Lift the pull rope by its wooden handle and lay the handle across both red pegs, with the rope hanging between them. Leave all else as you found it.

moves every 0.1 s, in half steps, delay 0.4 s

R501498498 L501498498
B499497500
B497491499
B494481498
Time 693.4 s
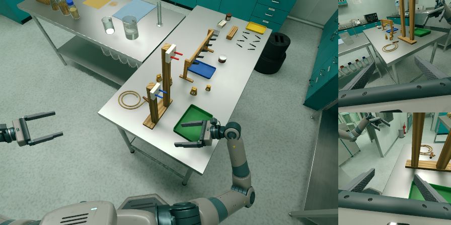C559 R516718345412546513528528592128e595744276 L361710357578536551554502416128e303725247

B491471496
B488462495
B485454494
B483447494
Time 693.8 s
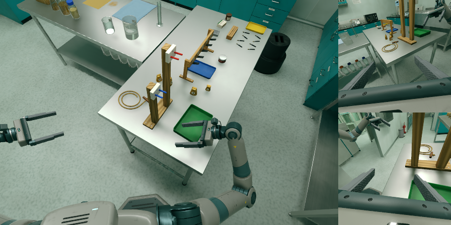C559 R518718344412546513528528592128e597744276 L363710357578536551554502416128e305725247

B481442493
B480438492
B479435491
B479433491
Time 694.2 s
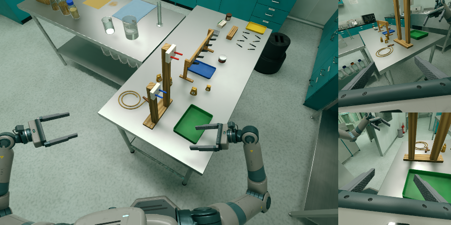C559 R535718341412546514530528591128e613744271 L380710355579536550553502415128e321725246

B479433492
B479435492
B480438492
B481443492
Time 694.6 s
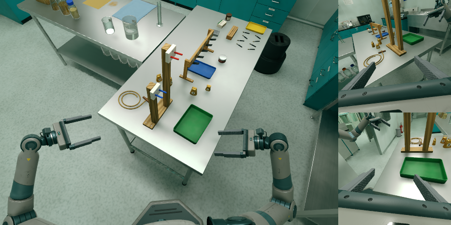C559 R568718333413546517532528591128e641744262 L414710351580536548550502414128e348725244

B483448493
B486455494
B489463496
B491473497
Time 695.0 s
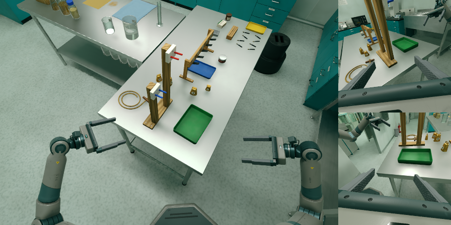C559 R599718325413546519534528590128e670744252 L445710347581536546548502413128e377725241

B494482498
B497492499
hold
hold
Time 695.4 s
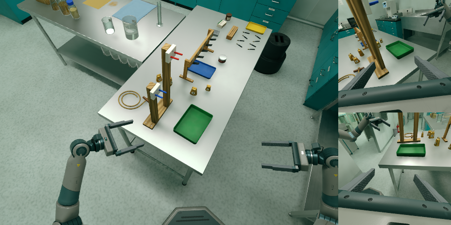C559 R620718319413545520535528589128e691744245 L466710344582536545547502412128e398725239

hold
hold
hold
hold
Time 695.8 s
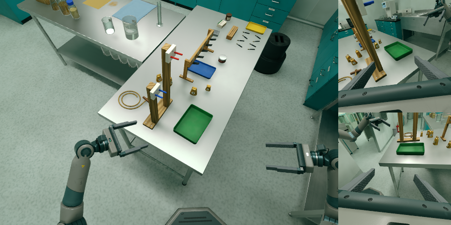C559 R623718318413546520536528589128e696744243 L469710343582536544547502412128e403725238

hold
L488508525497496503496
L474516552496492505489
L464526583493488508500
